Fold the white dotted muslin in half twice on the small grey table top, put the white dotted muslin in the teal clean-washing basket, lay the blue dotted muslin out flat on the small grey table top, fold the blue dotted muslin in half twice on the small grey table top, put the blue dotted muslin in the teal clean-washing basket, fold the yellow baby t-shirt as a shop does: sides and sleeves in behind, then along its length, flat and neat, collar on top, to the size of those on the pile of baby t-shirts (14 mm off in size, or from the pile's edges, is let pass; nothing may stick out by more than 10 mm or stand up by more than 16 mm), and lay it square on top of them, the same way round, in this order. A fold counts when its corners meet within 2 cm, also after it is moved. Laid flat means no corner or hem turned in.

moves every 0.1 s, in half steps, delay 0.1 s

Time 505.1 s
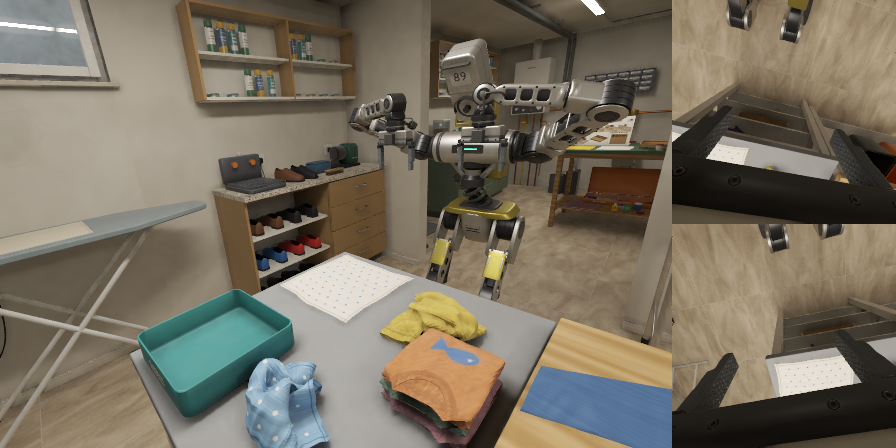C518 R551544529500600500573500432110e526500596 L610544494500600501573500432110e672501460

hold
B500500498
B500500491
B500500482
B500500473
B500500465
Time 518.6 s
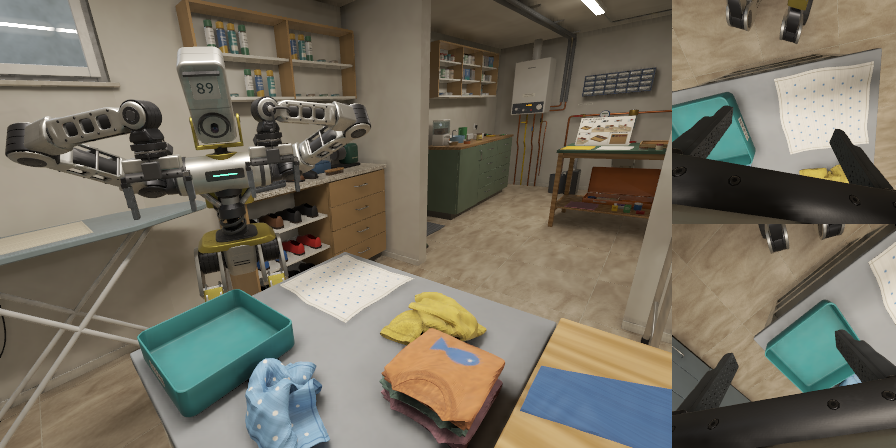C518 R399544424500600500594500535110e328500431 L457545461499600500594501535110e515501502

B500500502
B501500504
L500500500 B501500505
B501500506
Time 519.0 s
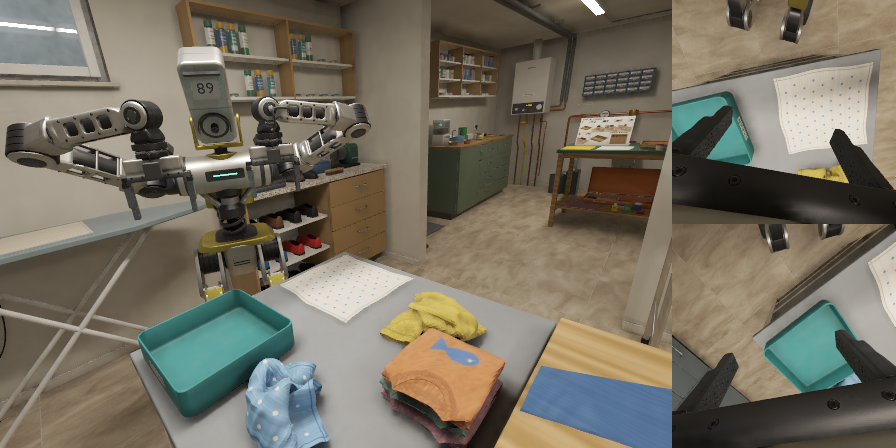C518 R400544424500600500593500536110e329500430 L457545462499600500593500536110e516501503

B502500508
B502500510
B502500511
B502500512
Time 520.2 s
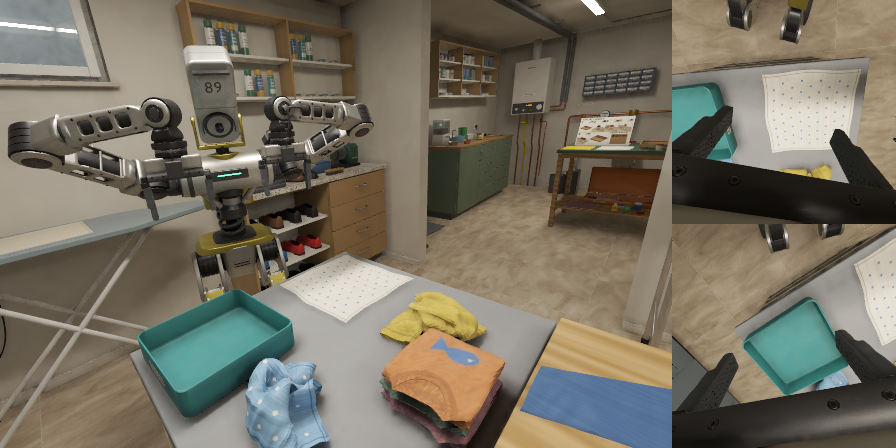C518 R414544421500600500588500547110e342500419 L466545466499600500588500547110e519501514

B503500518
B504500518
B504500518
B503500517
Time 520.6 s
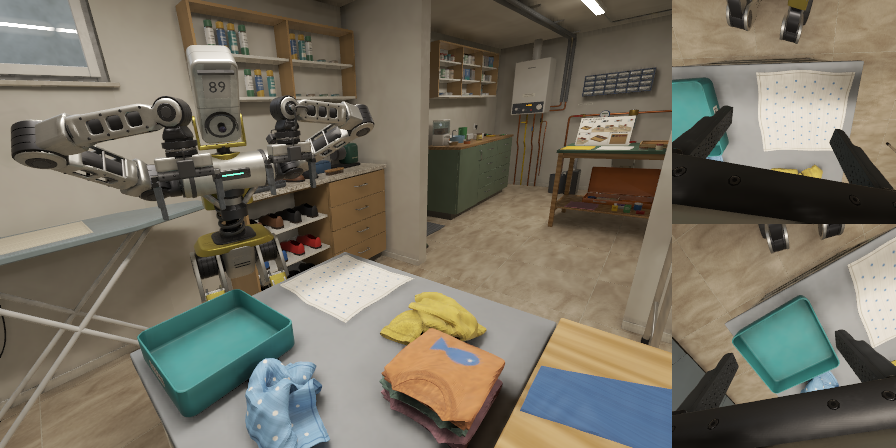C518 R420544421500600500585500552110e349500415 L470545468499600500585500552110e520501519

B503500517
B503500516
B503500516
B503500515
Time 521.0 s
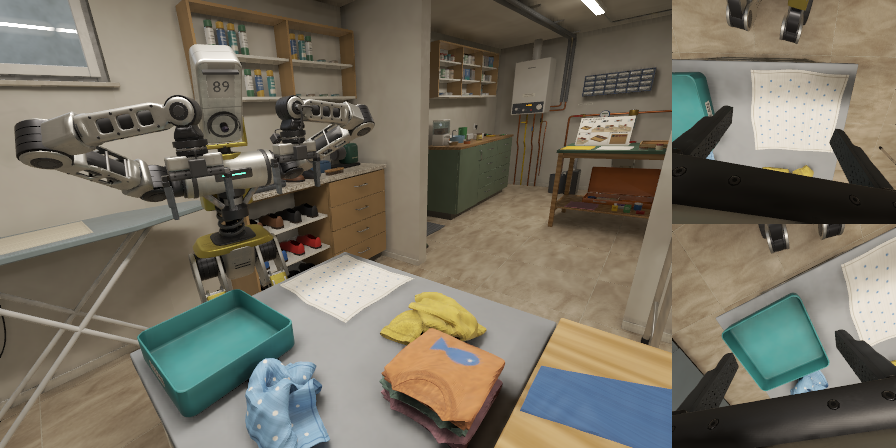C518 R425544421500600500583500556110e355500412 L472545470499600500583500556110e520501524

B503500514
B502500513
B502501512
B502501510
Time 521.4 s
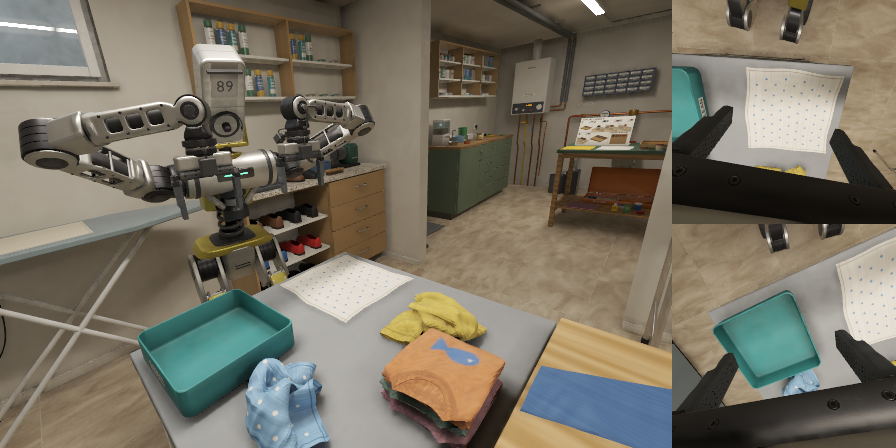C518 R430544421500600500581500559110e360500409 L475545472499600500581500559110e521501528

B502500509
B501499508
B501500507
B501500505
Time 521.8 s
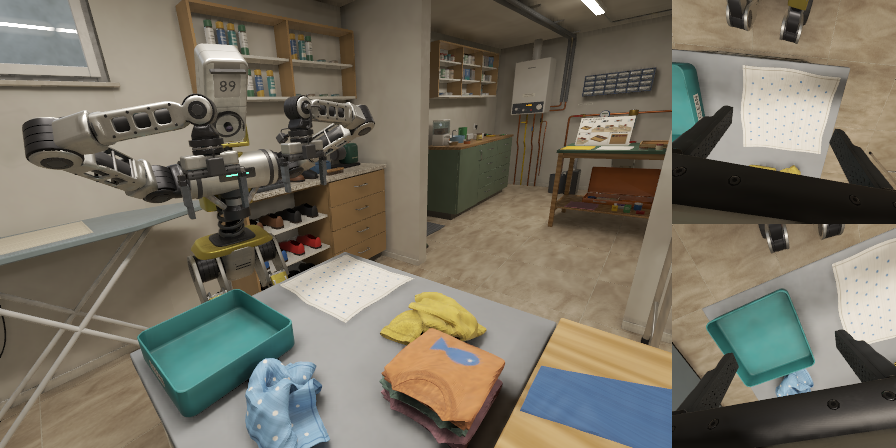C518 R432544421500600500579500561110e363500407 L477545474499600500579500561110e521501530

B501500503
hold
hold
hold
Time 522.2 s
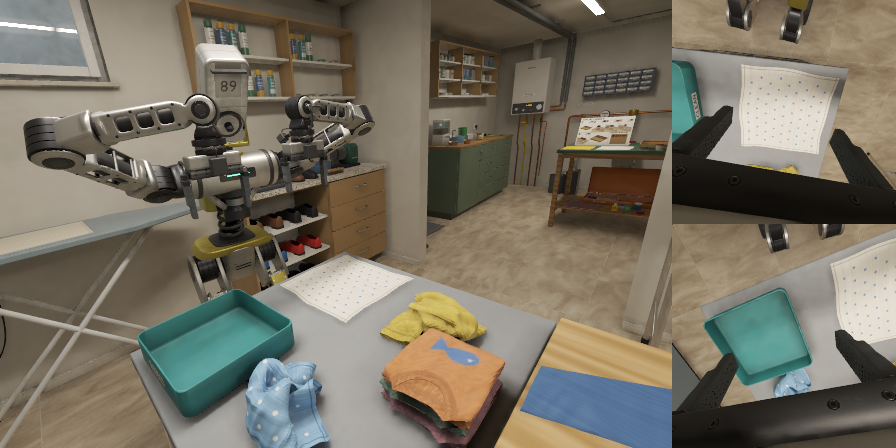C518 R433544421500600500579500562110e364500407 L477545474499600500579500562110e521501531

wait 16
R502500502502500500500
R506502508506502498500
R513504517510506494500
R519506527516508491500
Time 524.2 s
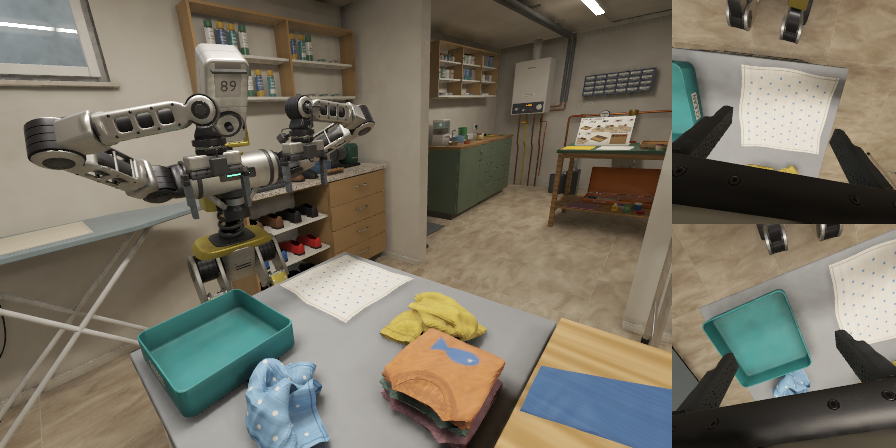C518 R434545422501600503579497561110e364501407 L477545474499600500579500562110e521501531

R528504537524512489500e504504498
R536502544529516487500e504504498
R542498552535520484500e504508496
R547492558541524484500e506514494
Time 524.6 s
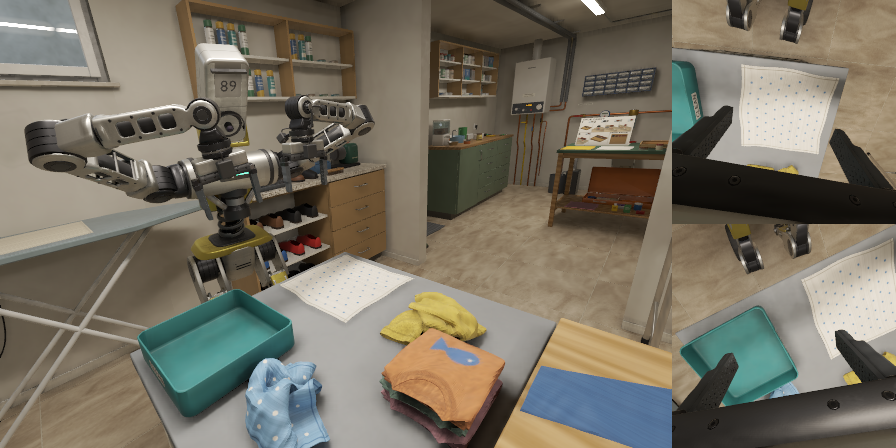C518 R442545432513596524585477548110e365502406 L477544474499600500579500562110e521501531

R553484562549530486500e506516494
R561474563555534486500e508516494
R567462561562540487500e508518492
R572450553568546489500e508520492
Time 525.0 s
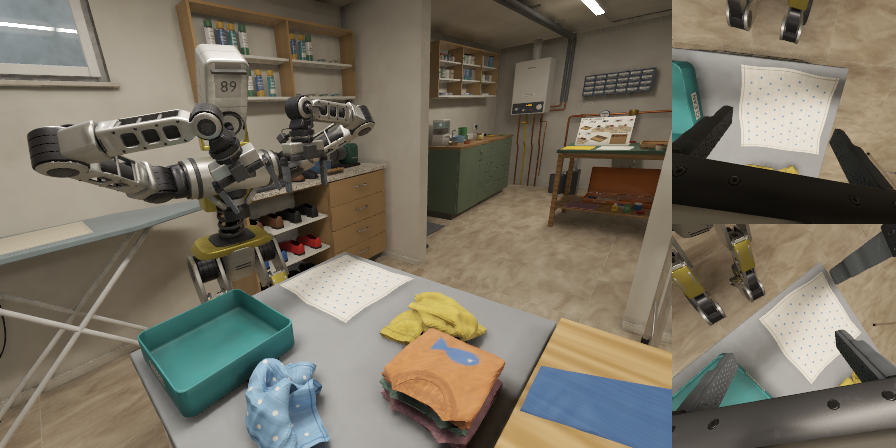C518 R453541444530582549589457518110e367506404 L477544474499600500579500562110e521501531

R578440541574550493500e508522492
R581430524580554496500e510524492
R584424502586558502500e508528490
R585426478590560508500e508532490
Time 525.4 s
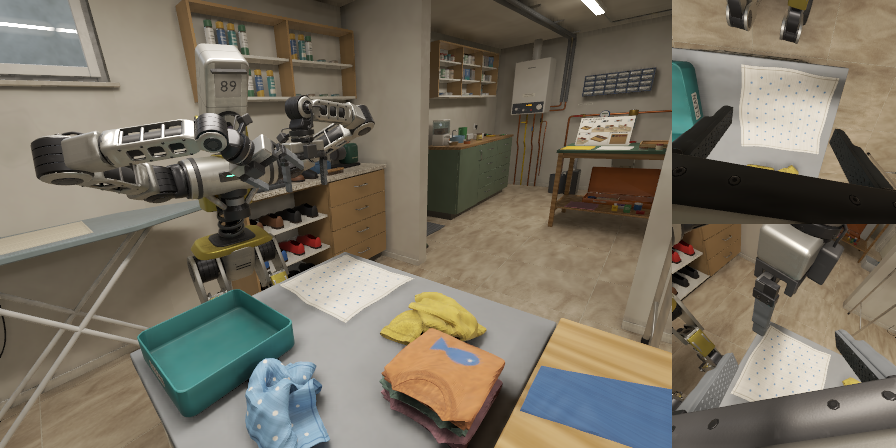C518 R472525451560540569580464452110e368510403 L477544474499600500579500562110e521501531

R586432454595562512500e510530492
R585444432601562518500e512526493
R582464416605562525500e518524495
R578492410607558531500e524520497
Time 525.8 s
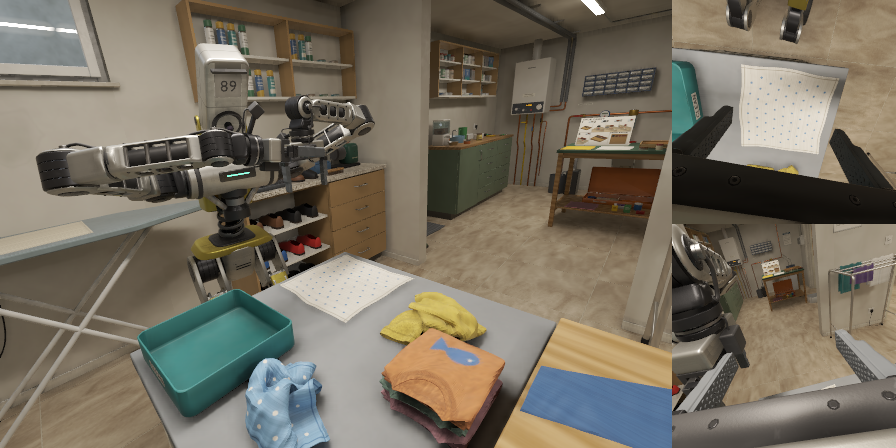C518 R488514440583506555553516417110e372516401 L477545474499600500579500562110e521501531

R570520413606554535500
R560548417602552540500
R549572426598552542500
R537594432594550546500e532512503
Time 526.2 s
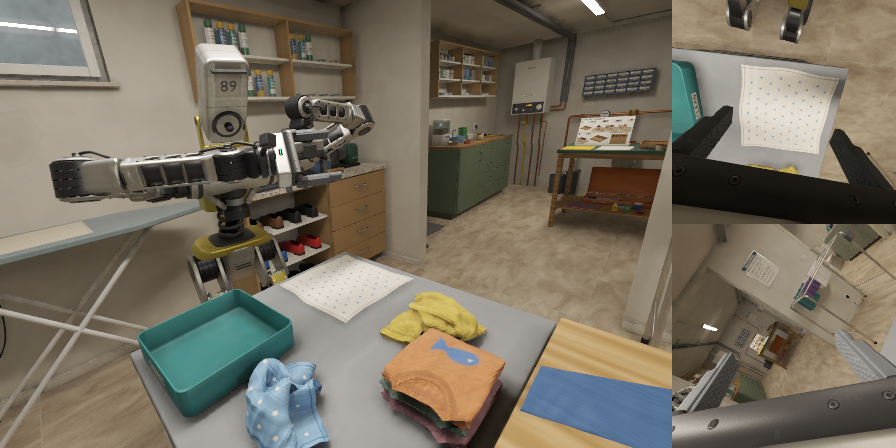C518 R502520422598502519509583445110e378519401 L477544474499600500579500562110e521501531

R524610443590550548500e530514503
R512620453588552550500e534514505
R502620462586556550500
R495614470582560548500
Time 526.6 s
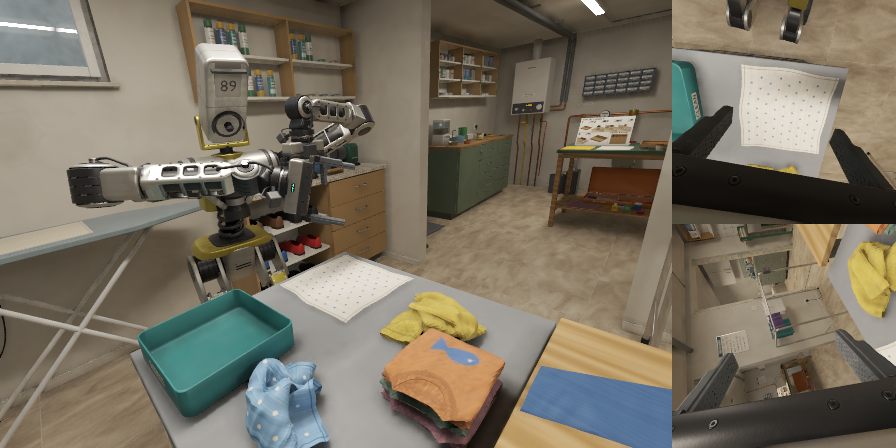C518 R507544410594534493467594514110e385522402 L477545474499600500579500562110e521501531

R487602481578562547500e549506514
R482588491570560545500e547500516
R476574503562558541500e543502516
R473564515556554538500e541504516
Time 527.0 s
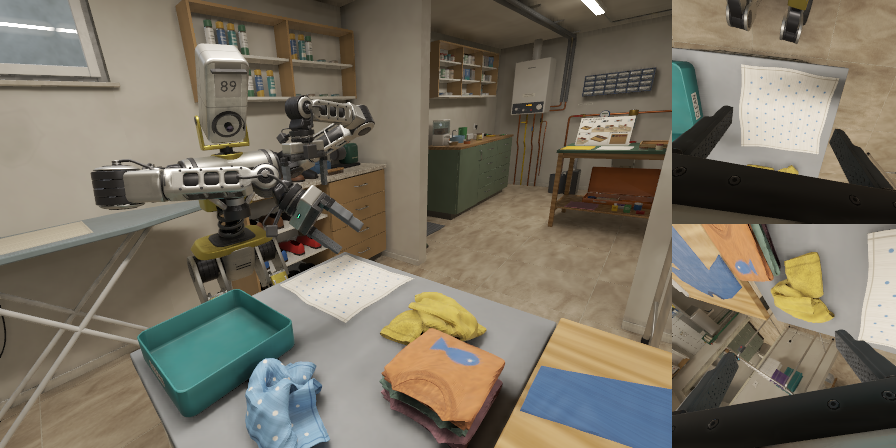C518 R504565407571569484463555575110e395524405 L477544474499600500579500562110e521501531

R473552521548548536500e537504516
R473540525539542532500e531502515
R473532529533536529500e527504513
R477524527527530525500e525500513
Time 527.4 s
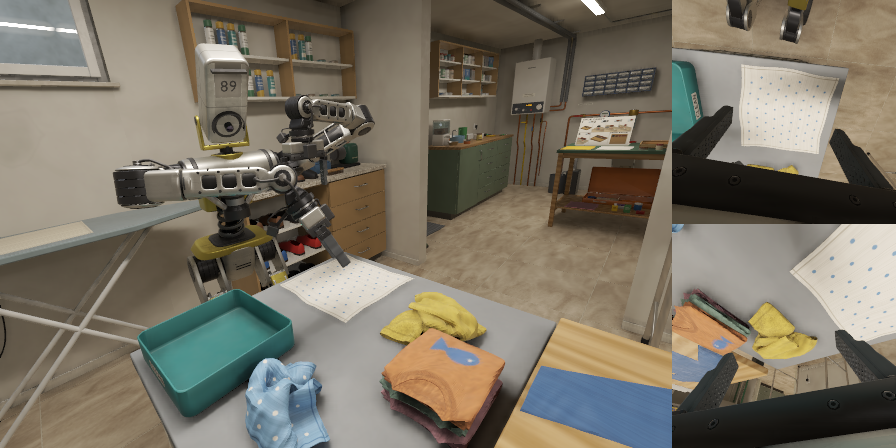C518 R498576412546588491484518597110e402524408 L477544474499600500579500562110e521501531

R481518523521524521500e521502511
R485512519517518515500
R491508514511512512500
R494504506
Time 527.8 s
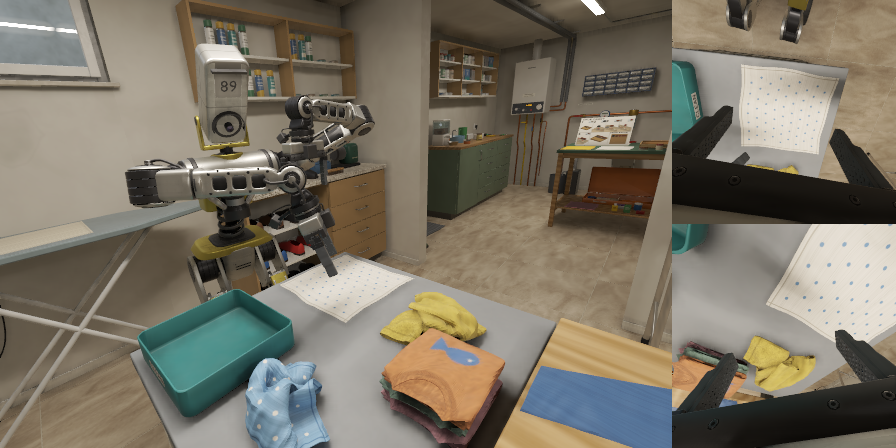C518 R494579416532595499500501600110e405525410 L477545474499600500579500562110e521501531

hold
R500500500500500500500
hold
hold
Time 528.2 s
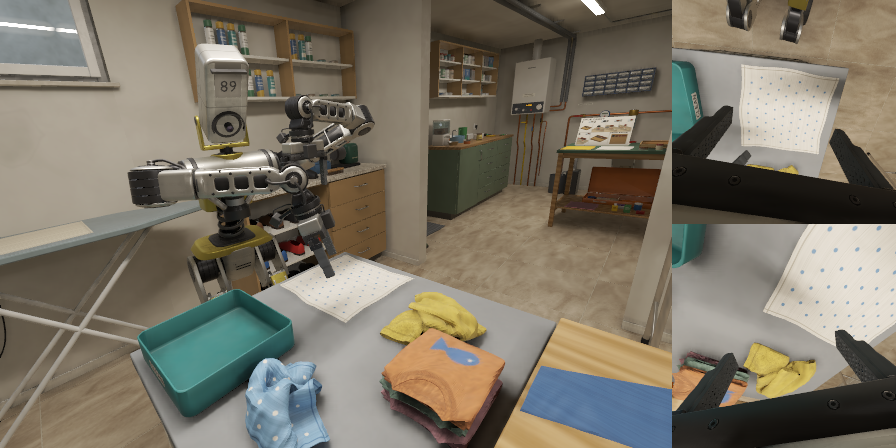C518 R494579417531595499501500600110e405525410 L477545474499600500579500562110e521501531

R502504498500500500496 L514512497498504500496
R502510498500500500490 L530524493496508498490
R506516498 L544538488496512498500
R506518498500500500493 L553546484494516498493
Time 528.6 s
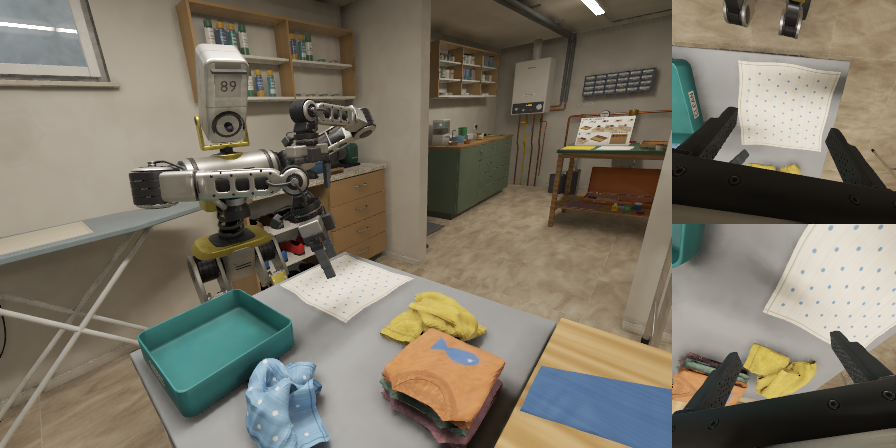C518 R494581417531595499501500600100e406526410 L483549473500600498582501558100e523505533

R506518498 L561550483492518496500
R506520498500498500492 L565552483492518496492
R508520496 L565554481492518496500
R508522496500500500493 L565554481490518496493
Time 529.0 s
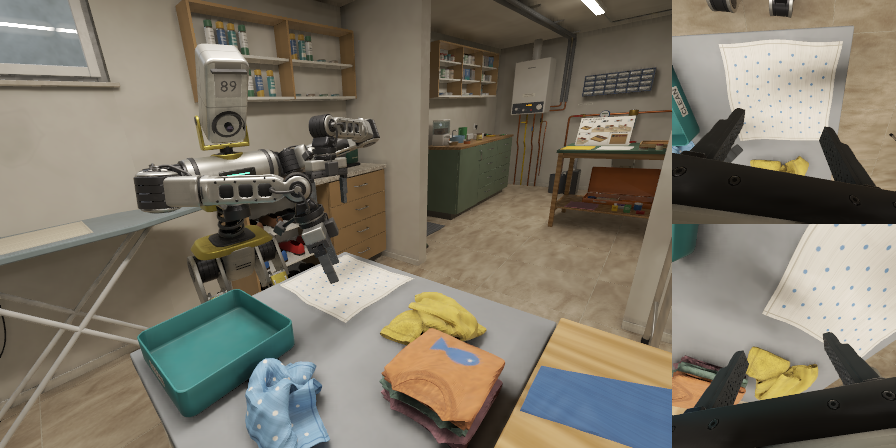C518 R496586416531595500501500600078e407529411 L498562468501600491590503544078e527514538

R508520498 L563554483490518496500e507528526
R506520498500500500493 L563554483492518496493
R506522496 L565554481492520496500
R508522496500500498492 L565554481492520496492
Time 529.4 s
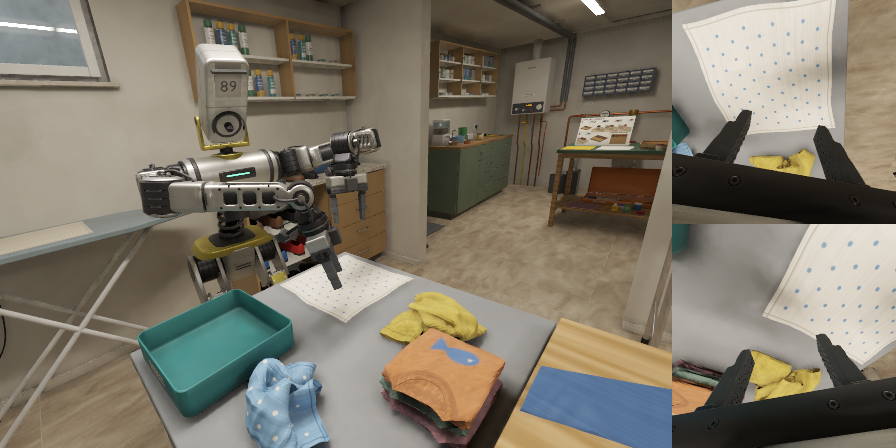C518 R497590415531595500501500600071e409531411 L510572465502599485594503533071e528521542

R508520498 L563552483490518496500
R506522498500500500493 L563552483490518496493
R506522498 L563554483492518496500
R508522496500500500493 L565554481492518496493
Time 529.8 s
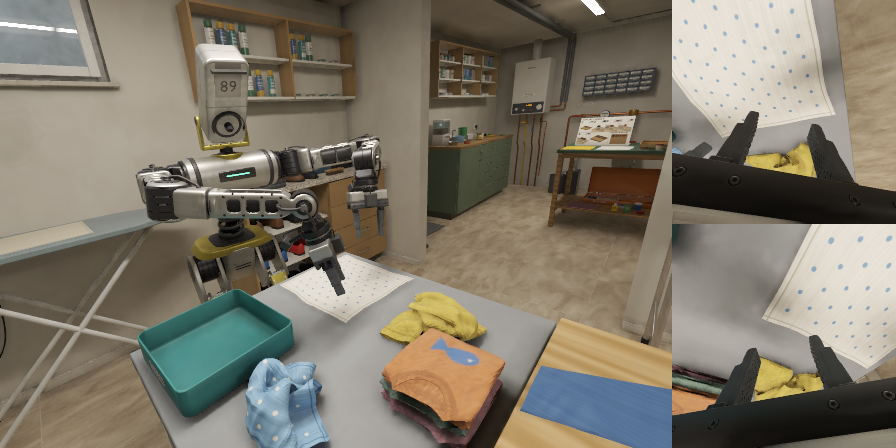C518 R499595415531595500501500600056e410534412 L524584461501598479598503519056e529527544

R508522496 L563554481492518496500
R506524498500500500494e506508506 L561556483492518496494
R506526498e510508508 L559556483492518496500
R506528498500500500497 L557558483492516496497
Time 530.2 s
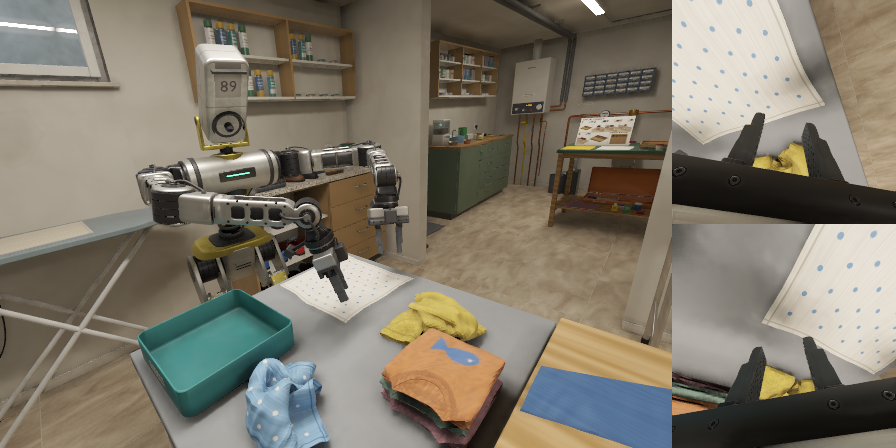C518 R500601414531595500501500600040e412537414 L539598457500596472600501504040e529533543

R506538498 L543562486492512496500
R504548498 L528566491496508498500
R502548500 L514556495
R500542500 L504542498
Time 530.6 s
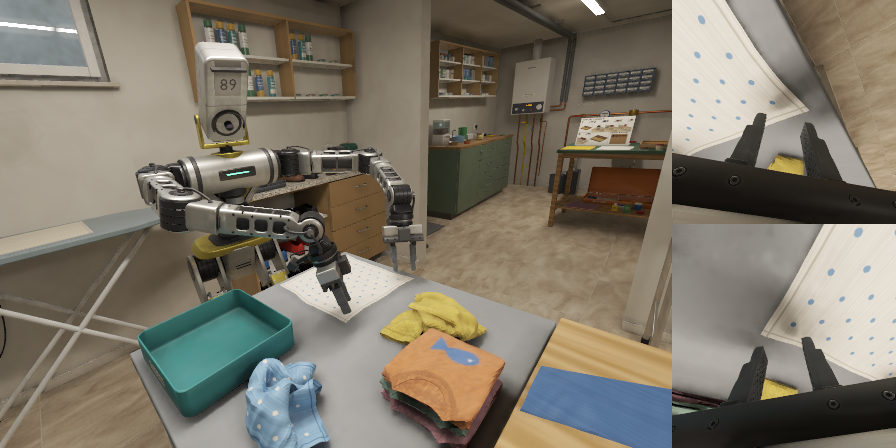C518 R501609414531595500501500600040e413542416 L544609455500595470600500499040e529538539

R500524500 L498522500
R500508500
hold
hold
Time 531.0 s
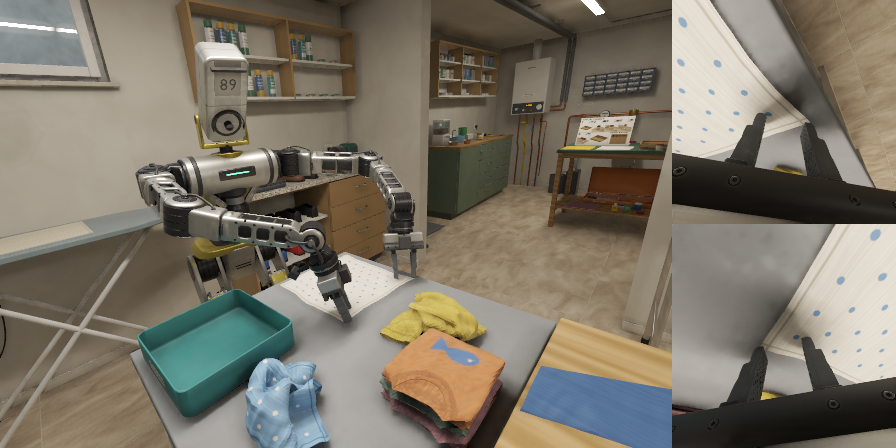C518 R501612414531595500500500600040e414544416 L544612455500595470600500499040e529540539

R502504500 L500504498
R504508502 L500510498
R504510504 L500512496
R504510504 L500510496
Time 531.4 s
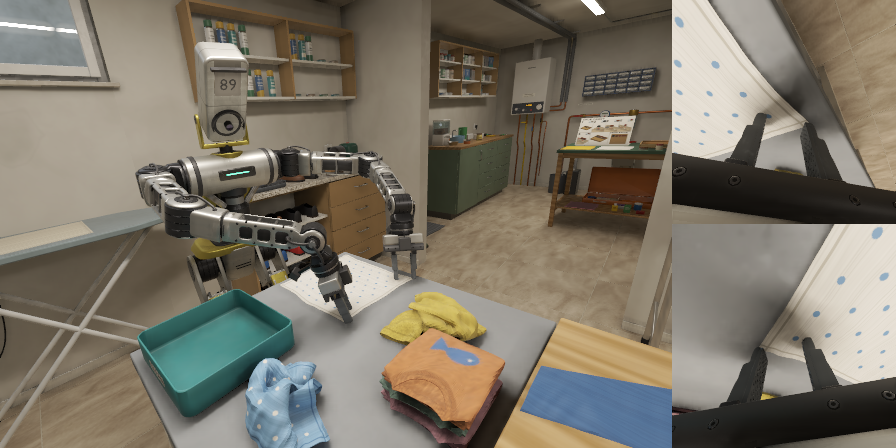C518 R502613414531595500501500600040e414545417 L544614455500595470600500499040e529540538

hold
hold
hold
R500508504502500500492 L496508498500500500492
R500508506502500500490 L494508498500500500490
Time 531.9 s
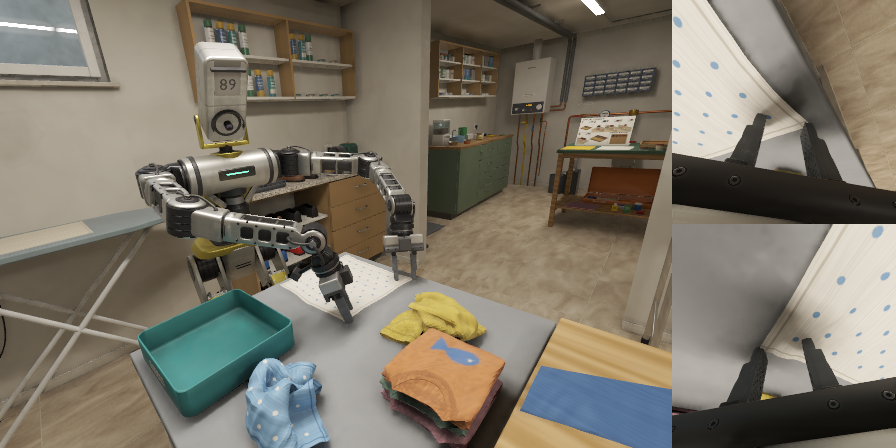C518 R502613414531595500501500600039e415545417 L544614454500595469600500499039e529540538

R500508506 L494508500
R500508506500500502492 L494506500500500502492
R500508508 L492506500
R498508508500500502496 L494506502500500500497
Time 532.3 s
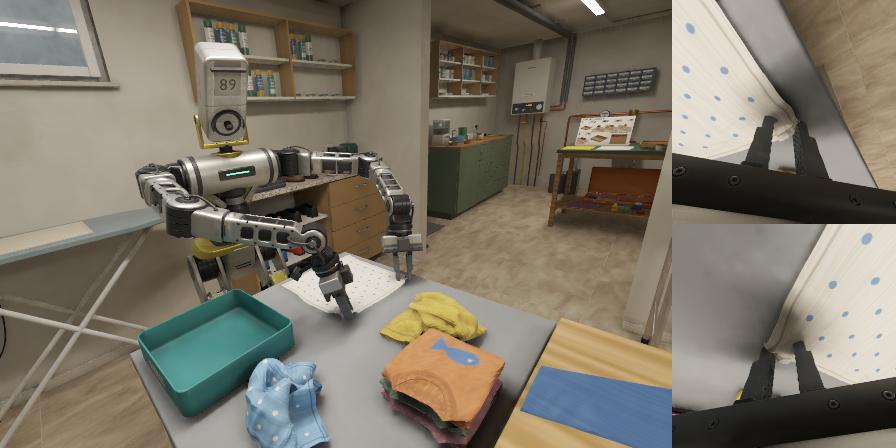C518 R502613415531595500501500600022e415545417 L543614454500595469600500499022e529540538

R498508508 L492506502
R498508506502500500495 L494506502502500500493
R498508508 L494506500
R498508508500500502496 L494506500502500502497
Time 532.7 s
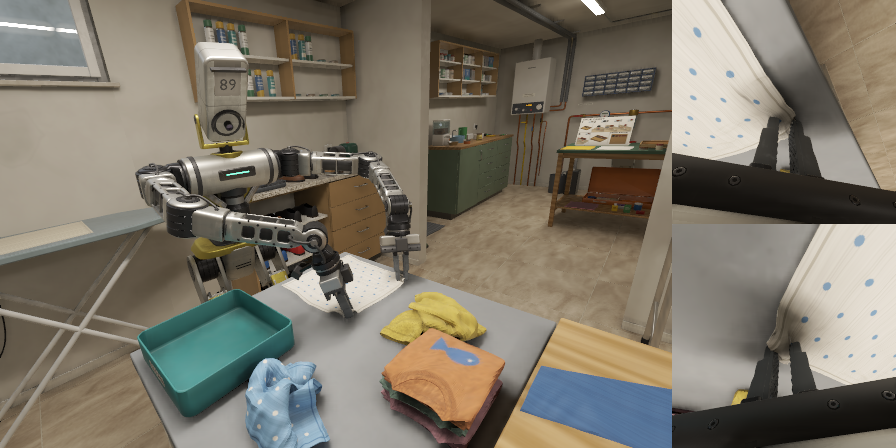C518 R502613416532595500501500600014e415545417 L542614454500595469600499499013e529540539

R498508508 L492506502
R498506508500500502497 L494506502500500500497
R498506508 L494506500
R500506506502498500495 L494506500500500502495
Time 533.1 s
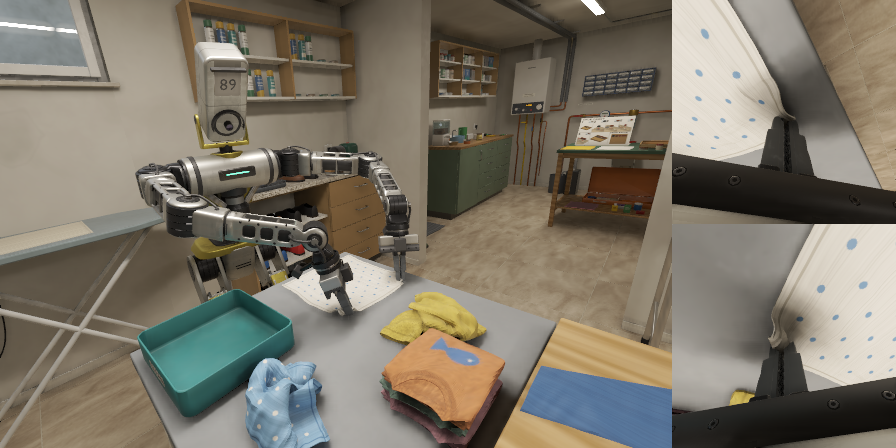C518 R502613418531595499501500600003e415545417 L541614454501595469600499499004e529540539

R500506506 L492506502
R498506506 L494506502
hold
hold
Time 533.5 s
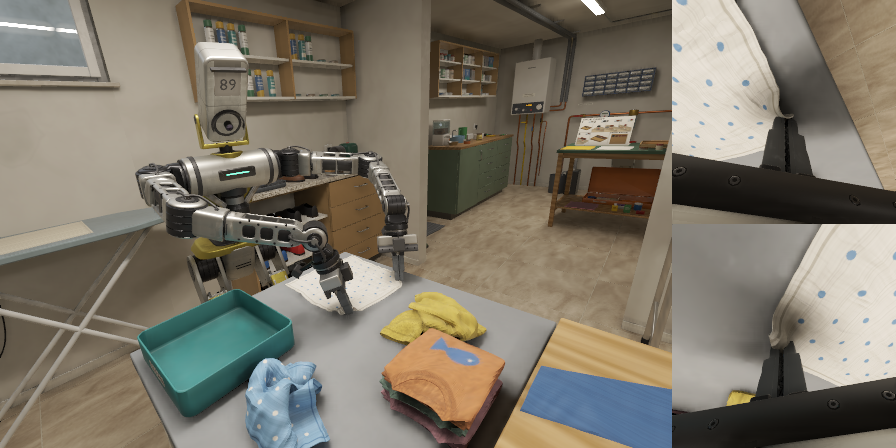C518 R502613419532595500500500600002e415545417 L540614454500595468600500499002e529540539

R500506502
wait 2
R498498504500496502500 L496498502502504500500e502490496
R498488504500492504500e504486500 L496488504504510500500
R496476504500486504500 L496474504504514500500
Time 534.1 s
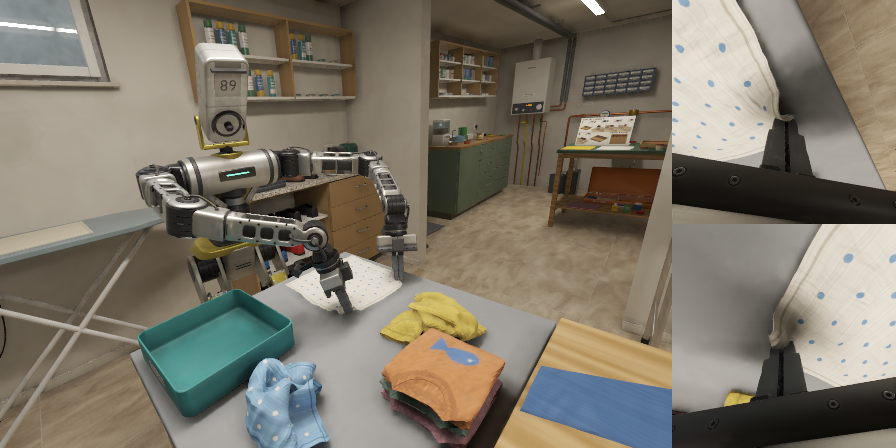C518 R502613419530595501498500600002e415544417 L539613454499595470600500496002e529539539

R496464504498482504500 L494466506504516500500
R490464508498480504500 L492464508504520498500
R488464511498480504500 L490464510506522498500
R485466513498478504500 L487464515506522498500
